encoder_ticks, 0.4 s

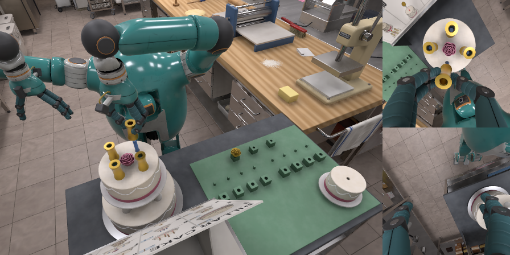R joints 107 96 -56 127 131 -107 -26, 261 -278 297, 0 0 -100, 0 100 0, 126, tips 0 -75 146, 12 74 147, -12 74 147. L joints 136 42 -88 77 -50 100 -48, 407 26 362, 1 2 -100, -37 -93 -2, 17, tips 0 16 145, 12 -18 146, -12 -18 146. Torso joints 487. Base. Camera 854 168 786, -71 4 -71, 8 100 -2
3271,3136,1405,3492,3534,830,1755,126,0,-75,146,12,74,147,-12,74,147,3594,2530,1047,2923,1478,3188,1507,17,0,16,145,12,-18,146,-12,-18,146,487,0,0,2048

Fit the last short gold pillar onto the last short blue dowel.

3272,3136,1405,3492,3534,830,1756,126,0,-75,146,12,74,147,-12,74,147,3596,2503,1035,2921,1468,3204,1515,2,0,7,141,12,-11,144,-12,-11,144,487,0,0,2048
